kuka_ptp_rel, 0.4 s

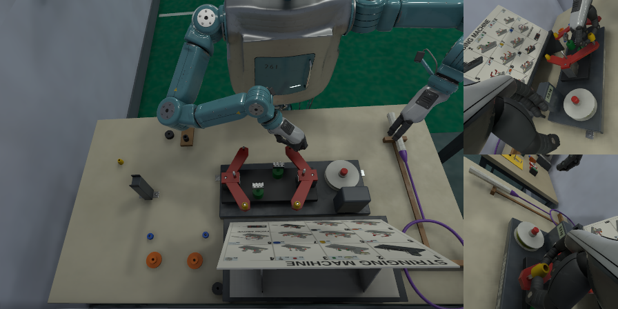R joints 70 28 -65 123 57 -77 26, 413 3 159, -1 2 -100, 50 86 1, 6, tips 18 32 106, 18 62 108, 6 44 66. L joints 109 85 -83 125 101 -65 -3, 427 300 264, 0 0 -100, -73 69 0, 40, tips 15 -19 124, 24 -74 125, 6 -74 125. Torso joints 247. Base. Camera 868 -117 972, -47 -8 -88, 0 100 -9

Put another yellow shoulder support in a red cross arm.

R: PTP_REL {A1 -0.90, A2 0.09, A3 -0.59, A4 -0.27, A5 -1.05, A6 0.76, A7 -0.32}
R: GRIP(2.7)
L: GRIP(40.3)
